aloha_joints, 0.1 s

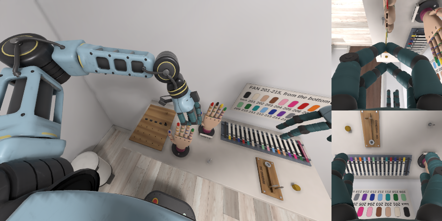R joints 112 72 -92 109 103 -106 -51, 419 -329 316, 0 0 -100, 0 100 0, 112, tips 19 -66 131, 19 66 131, -19 66 131, -19 -66 131. L joints 115 42 -104 118 -62 56 69, 392 5 284, 0 -50 -87, 100 -1 1, 0, tips 18 5 131, 19 -8 131, -19 -6 130, -19 6 130. Torso joints 720. Base. Camera 127 25 618, 63 22 -75, 33 -94 0
[2.005, 0.730, -1.807, 2.057, -1.085, 0.979, 1.203, 0.00, 0.018, 0.005, 0.131, 0.019, -0.008, 0.131, -0.019, -0.006, 0.130, -0.019, 0.006, 0.130, 1.961, 1.262, -1.607, 1.909, 1.798, -1.846, -0.895, 1.00, 0.019, -0.066, 0.131, 0.019, 0.066, 0.131, -0.019, 0.066, 0.131, -0.019, -0.066, 0.131, 0.720, 0.000, 0.000, 0.000]

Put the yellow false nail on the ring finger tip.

[1.998, 0.734, -1.814, 2.061, -1.094, 0.972, 1.200, 0.00, 0.018, -0.005, 0.126, 0.019, 0.009, 0.122, -0.019, 0.007, 0.123, -0.019, -0.007, 0.123, 1.961, 1.262, -1.607, 1.909, 1.798, -1.847, -0.895, 1.00, 0.019, -0.066, 0.131, 0.019, 0.066, 0.131, -0.019, 0.066, 0.131, -0.019, -0.066, 0.131, 0.720, 0.000, 0.000, 0.000]
